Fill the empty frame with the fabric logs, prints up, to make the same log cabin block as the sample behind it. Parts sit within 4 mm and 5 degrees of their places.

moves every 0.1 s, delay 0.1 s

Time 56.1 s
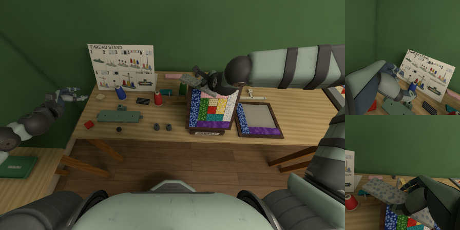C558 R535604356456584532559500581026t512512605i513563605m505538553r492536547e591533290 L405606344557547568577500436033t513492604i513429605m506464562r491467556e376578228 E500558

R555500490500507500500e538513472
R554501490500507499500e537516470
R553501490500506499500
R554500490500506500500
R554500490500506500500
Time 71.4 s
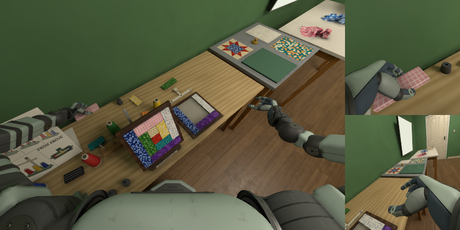C558 R596624346443547568576500565033t513507605i513571606m505536562r492534555e623550259 L378661360542584534563500422026t513487604i513436605m506463553r491464547e382576270 E500558

Lt501479496i502520495
B505495497
Lt501480496 B513486492
B521477486
B529469480
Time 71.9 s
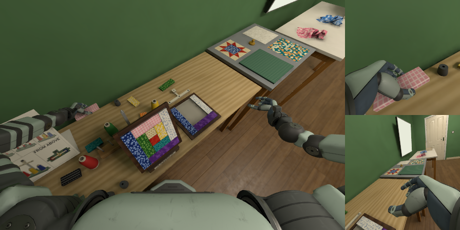C558 R597623347443547568576499565033t513507605i513571606m505536562r492534555e623551260 L379662361543584535563500422025t513487604i513436605m506463553r491464547e383577270 E500558

B536461476
B540456474
B542455472
B542455472
Lt502481497i501519496 B540456473
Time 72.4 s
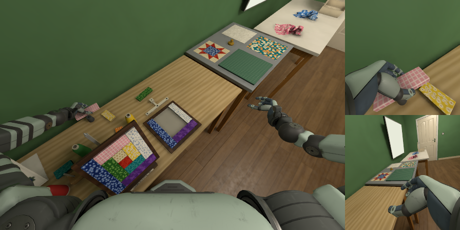C558 R596624346443547567576500565033t513507605i513571606m505536562r492534555e619550257 L378661360542584534563500422025t513487604i513436605m506463553r491464547e378576266 E500558

B536460475
B531466479
B524474484
Lt501483497i503517497 B516483489
Lt501484497i503516497 B507493495
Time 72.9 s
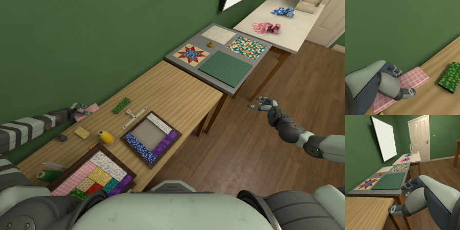C558 R596624345443547567576500565033t513507605i513571606m505536562r492534555e620550257 L377661359542584534563500422025t513487605i512436605m506463553r491464547e379576267 E500558

Lt500485497i502515497
Lt500484497i501516497
Lt500482497i501517496
Lt501482497i502518496
hold
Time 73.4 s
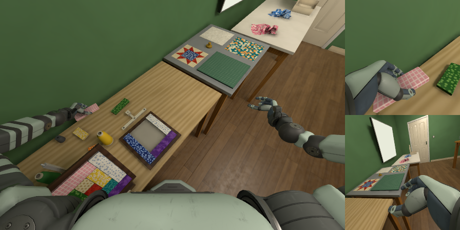C558 R597623346443547568576499565033t513507605i513571606m505536562r492534555e624550259 L378662360542584534563500422025t513487604i512436605m506463553r491464547e383577270 E500558

hold
hold
hold
hold
L502488499
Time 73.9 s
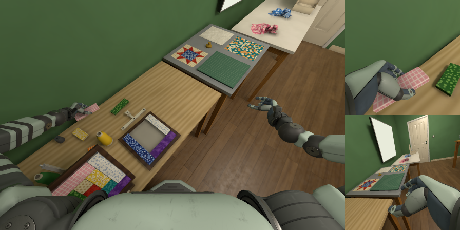C558 R596624346443547568576499565033t513507605i513571606m505536562r492534555e623550259 L378662360542584534563500422025t513487605i512436605m506463553r491464547e382577270 E500558

L507477498
L520471493500499500500
L533472489499498501500
L543481487499497501500
L548492486
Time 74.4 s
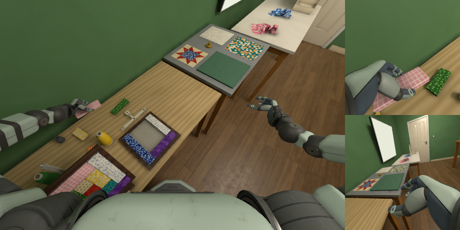C558 R596624346443547568576499565033t513507605i513571606m505536562r492534555e623550259 L388650357541584535565500424025t513487605i512436605m506463553r491464547e379571263 E500558

L550498486500498500500
L551499486500497501500
L551499485499497501500
L551499485499497500500e509498522
L551499485499497500500
